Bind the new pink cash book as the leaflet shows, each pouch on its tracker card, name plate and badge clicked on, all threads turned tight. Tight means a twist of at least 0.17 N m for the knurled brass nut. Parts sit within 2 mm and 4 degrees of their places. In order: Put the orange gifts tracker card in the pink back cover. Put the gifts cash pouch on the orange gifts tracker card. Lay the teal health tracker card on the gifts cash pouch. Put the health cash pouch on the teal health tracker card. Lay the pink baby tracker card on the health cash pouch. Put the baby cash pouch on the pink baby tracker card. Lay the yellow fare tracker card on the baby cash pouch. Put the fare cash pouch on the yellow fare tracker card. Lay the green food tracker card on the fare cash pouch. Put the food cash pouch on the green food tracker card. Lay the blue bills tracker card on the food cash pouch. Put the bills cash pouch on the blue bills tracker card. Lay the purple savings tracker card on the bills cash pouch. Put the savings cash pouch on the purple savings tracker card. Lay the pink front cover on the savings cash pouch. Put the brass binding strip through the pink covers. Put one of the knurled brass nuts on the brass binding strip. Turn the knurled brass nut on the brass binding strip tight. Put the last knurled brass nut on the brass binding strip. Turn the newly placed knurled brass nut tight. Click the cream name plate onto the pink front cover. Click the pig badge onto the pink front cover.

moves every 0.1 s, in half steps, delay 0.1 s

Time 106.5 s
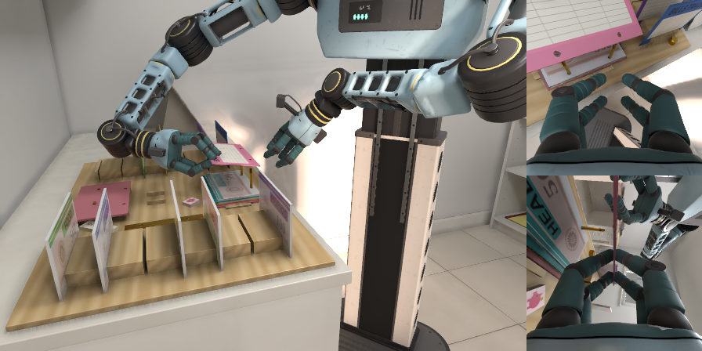C520 R469562439597515482517402506000t518495630i519505630m481505631r481494630e453502494 L505566459438572533521475594019t519518631i519482631m481482631r481518631e579516377

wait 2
Rt500532474m500454451r500545450
hold
R502500501
R502504501
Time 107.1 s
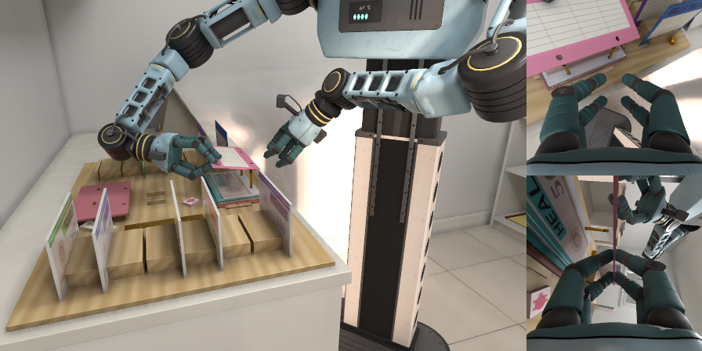C520 R469563439597516482517402505000t519495629i519505630m481505631r481494630e454503493 L505566459438572533521475594019t519518631i519482631m481482631r481518631e579516377

R502508501
R502512501
R502512501499502502500
R502512501
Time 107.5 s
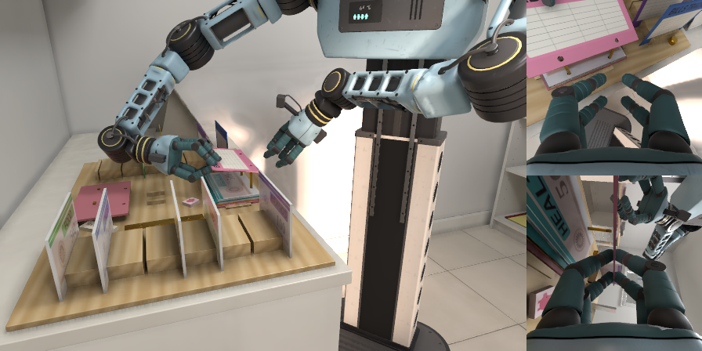C520 R469565439597516482517402506000t519495629i519505630m481505631r481494630e454504491 L504566459438572533521475594019t519518631i519482631m481482631r481518631e579516377

R502512501498500506500
R504512501497500507500
R504510501496500511500
R506510502497500514500
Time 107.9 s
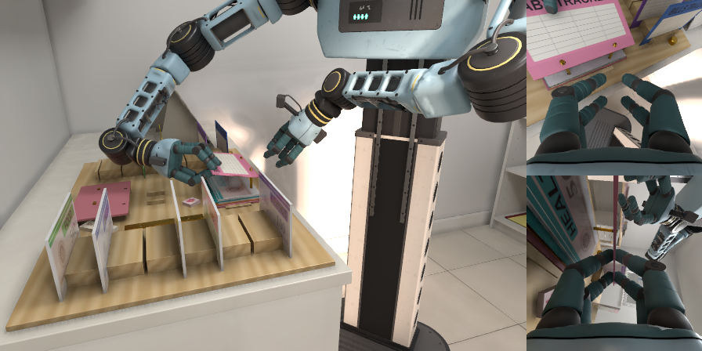C520 R469567439597518481520402507000t519495629i519505630m481505631r481494630e454505491 L504566459438572533521475594019t519518631i519482631m481482631r481518631e579516377

R506510502496500516500
R506510502496500516500
R504510501495500513500
R504510500495500513500
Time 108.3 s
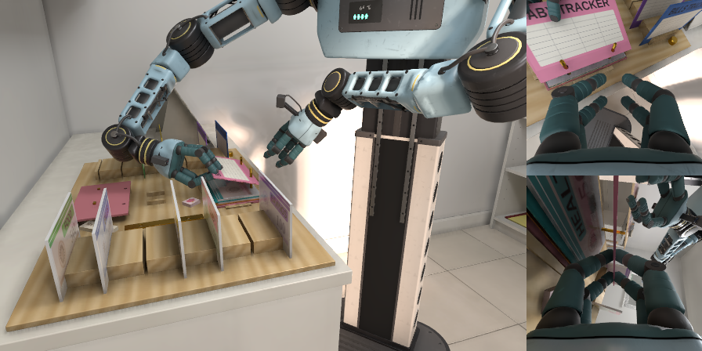C520 R470569440594527481529405509000t519495629i519505630m481505631r481494630e454503494 L505566459438572533521475594019t519518631i519482631m481482631r481518631e579516377

R504510500497500514500t500532475i500456453
R504510501497500514500
R504508501498500512500
hold
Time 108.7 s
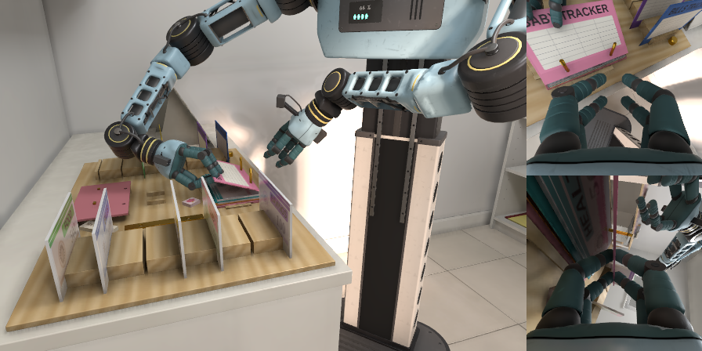C520 R470571440592533480535407511000t519495629i519505630m481505631r481494630e454501496 L505566459438571533521475594019t519518631i519482631m481482631r481518631e579516377

hold
R502500501
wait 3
R504498501497500507500t500525483i500462467m500461466r500539465
R504496501494500517500t500509496i500485492m500484492r500516492
